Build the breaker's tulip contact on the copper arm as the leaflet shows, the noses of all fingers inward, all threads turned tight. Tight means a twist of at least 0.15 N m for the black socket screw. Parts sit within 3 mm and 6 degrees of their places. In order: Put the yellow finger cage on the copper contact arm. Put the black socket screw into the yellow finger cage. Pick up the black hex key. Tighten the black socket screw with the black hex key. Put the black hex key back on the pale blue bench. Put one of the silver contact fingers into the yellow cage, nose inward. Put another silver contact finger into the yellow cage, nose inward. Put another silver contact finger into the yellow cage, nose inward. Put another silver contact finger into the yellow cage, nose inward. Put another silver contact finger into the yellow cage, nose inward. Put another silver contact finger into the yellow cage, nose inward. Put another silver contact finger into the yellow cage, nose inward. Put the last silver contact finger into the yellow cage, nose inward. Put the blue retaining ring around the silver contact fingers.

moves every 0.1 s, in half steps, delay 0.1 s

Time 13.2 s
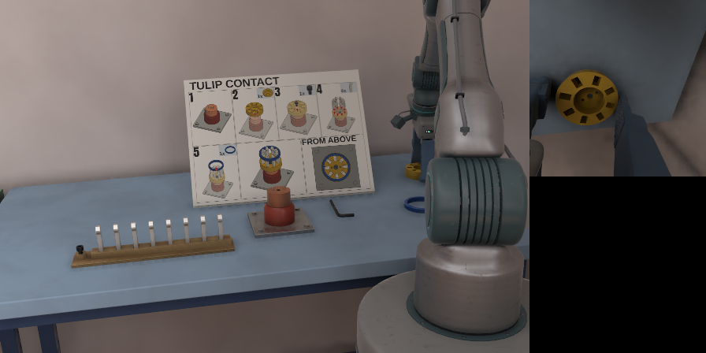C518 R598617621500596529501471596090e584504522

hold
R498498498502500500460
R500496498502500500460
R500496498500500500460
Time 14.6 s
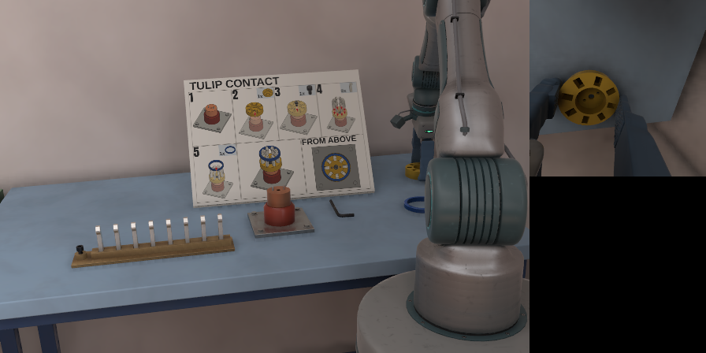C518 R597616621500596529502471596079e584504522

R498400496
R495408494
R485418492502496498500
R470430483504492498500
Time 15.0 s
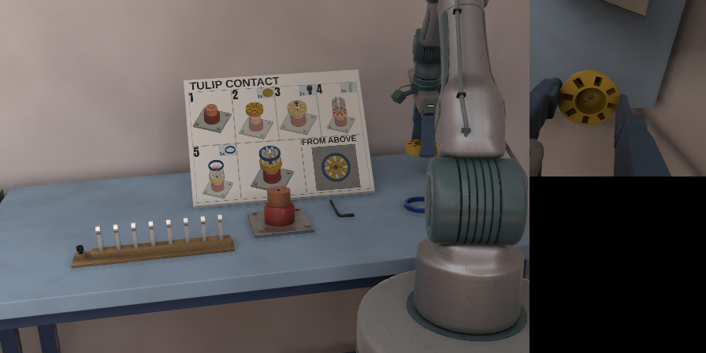C518 R597596620500595530501470595079e582496513

R449444469506486497500
R430458454508478495500
R411472443512472491500
R399484435512470492500
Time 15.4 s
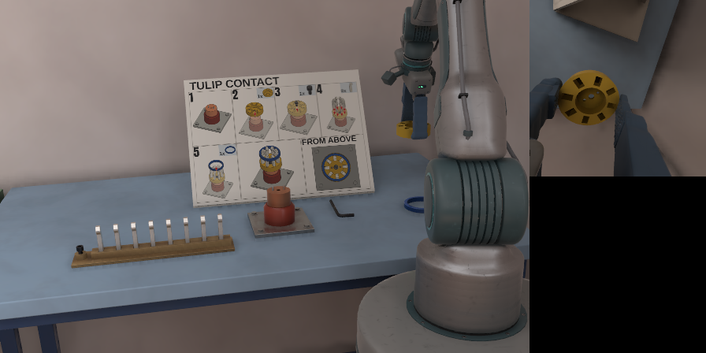C518 R587587614500594534490466594079e578490504

R394492432510468492500
R393496433507468493500
R392498431505468495500
R393500430501466496500
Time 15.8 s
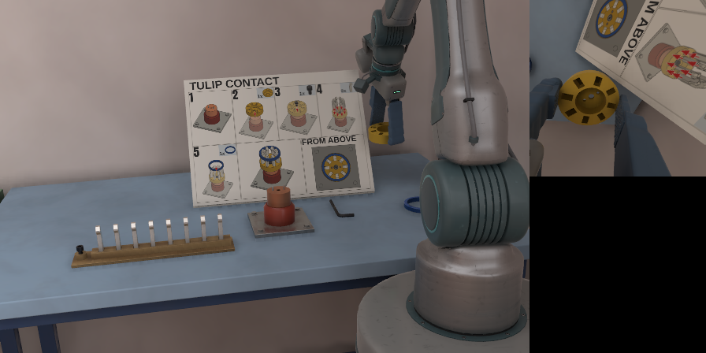C518 R561585599497591542464460584079e569481486

R394500430499466498500
R394502432497466497500
R393504429494466500500
R392508429488466501500
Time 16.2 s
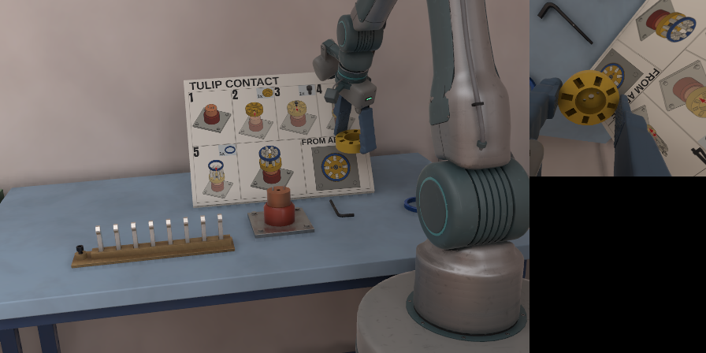C518 R541585586491591541445461574079e566479479

R393508430483464502500
R392510428479464503500
R392512428478464506500
R401510431480466507500
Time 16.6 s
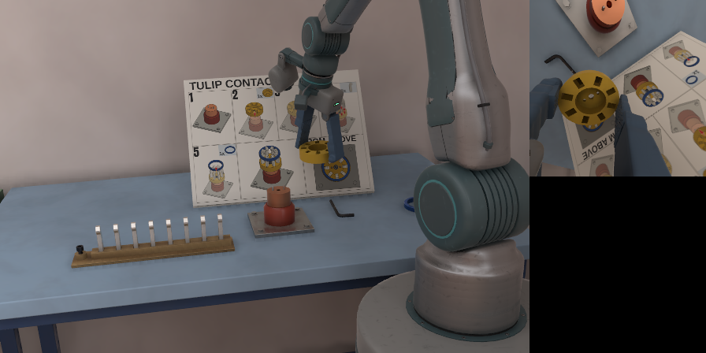C518 R518588571482594527427469561079e561478477

R438506457489478505500
R477500485
R499496498497498502500
hold
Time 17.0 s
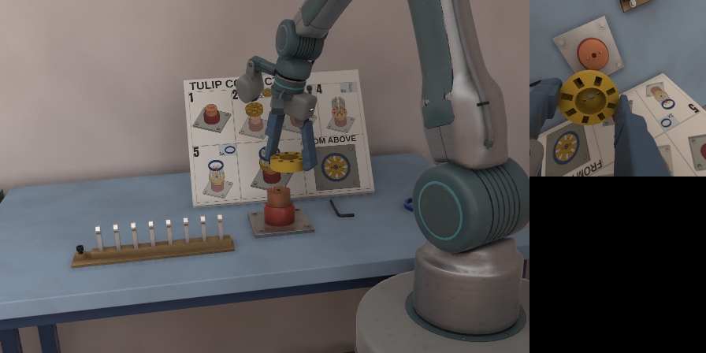C518 R503590561476596516419471551079e558479478

hold
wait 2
R504498499
R506498501
hold
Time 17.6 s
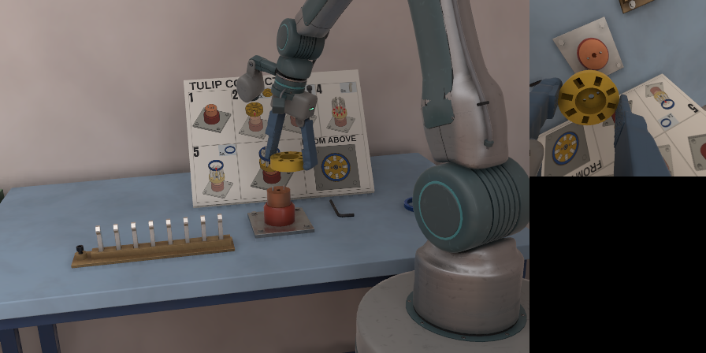C518 R503589561476596515419471551079e558479479

R503496498
hold
hold
hold
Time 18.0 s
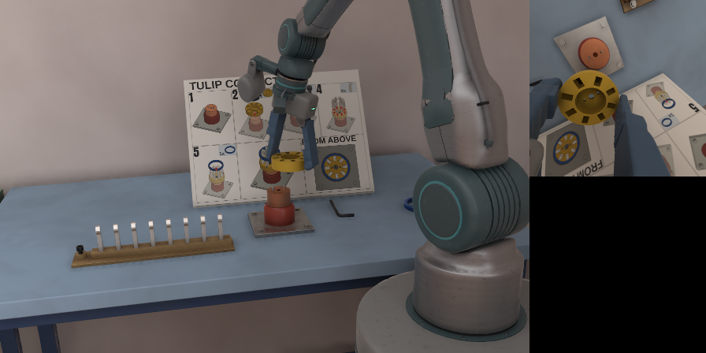C518 R504589561476596515419471551079e558479479

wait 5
R491502479
R481506459
R477506450
R478506451
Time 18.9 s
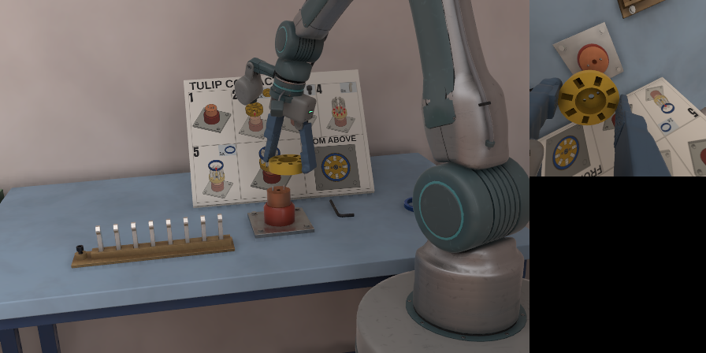C518 R502590557476596515419471551079e558479477

R483508458
R487508467
R493510480
R497510492
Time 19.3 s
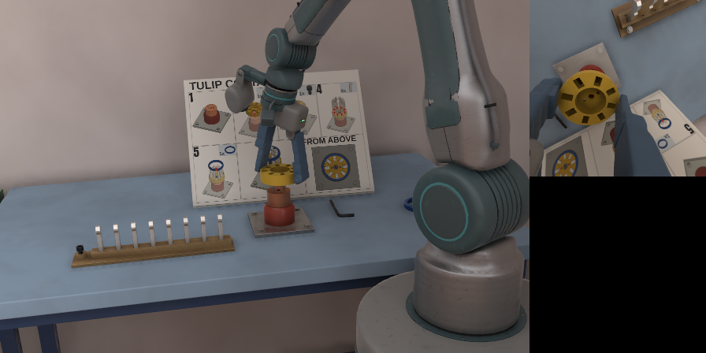C518 R497593549476596515419471551079e558478473

R500508497
R503504498
R503504498
R503506498
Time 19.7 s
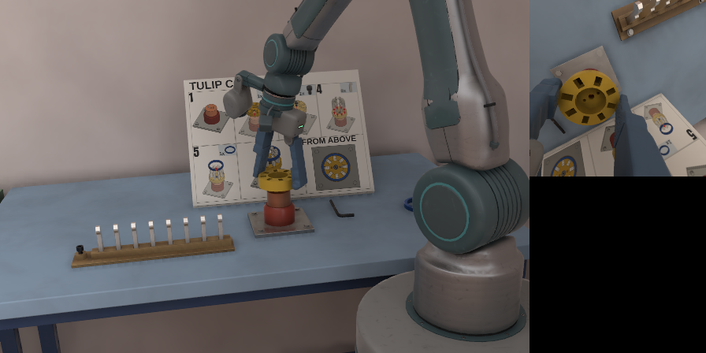C518 R497595548476596515419471551079e557478474

R502506499
R503506500
R503506500
R503506498
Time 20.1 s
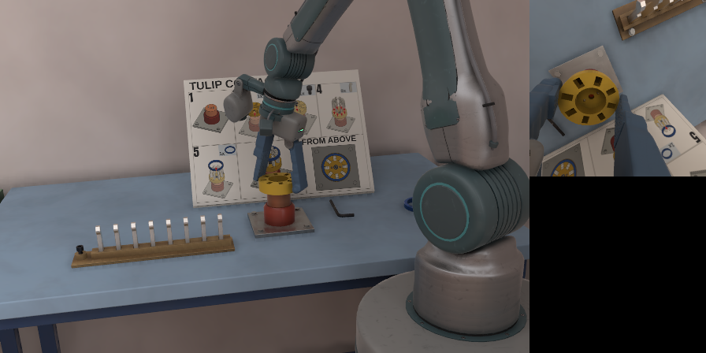C518 R497597548475596515419471551079e556479475

R503502498
hold
hold
R503502498500500500511
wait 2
